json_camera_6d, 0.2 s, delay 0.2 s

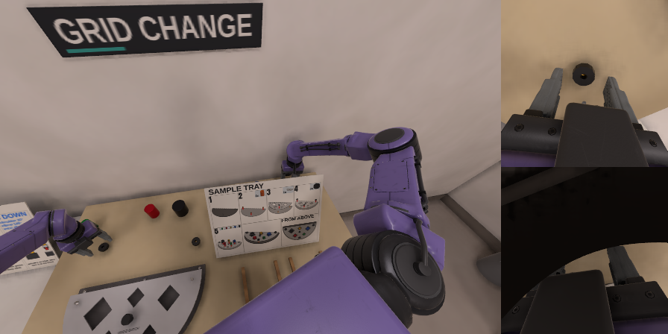R 197 64 870, 0 66 75, 100 -4 4, 58. L -591 304 656, 0 66 75, -62 59 -52, 58. Base. Camera 733, 0 -66 -75
{"right": {"position": [0.197, 0.064, 0.870], "rotation": [-0.052, -0.750, 0.659, 0.999, -0.037, 0.037], "gripper": 0.058}, "left": {"position": [-0.591, 0.304, 0.656], "rotation": [0.784, 0.469, -0.406, -0.620, 0.589, -0.518], "gripper": 0.058}, "base": [0.000, 0.000, 0.000]}

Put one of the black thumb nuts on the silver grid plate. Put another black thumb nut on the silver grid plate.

{"right": {"position": [0.197, 0.078, 0.886], "rotation": [-0.053, -0.751, 0.658, 0.999, -0.037, 0.037], "gripper": 0.058}, "left": {"position": [-0.591, 0.319, 0.674], "rotation": [0.784, 0.467, -0.408, -0.621, 0.589, -0.518], "gripper": 0.058}, "base": [0.000, 0.000, 0.000]}
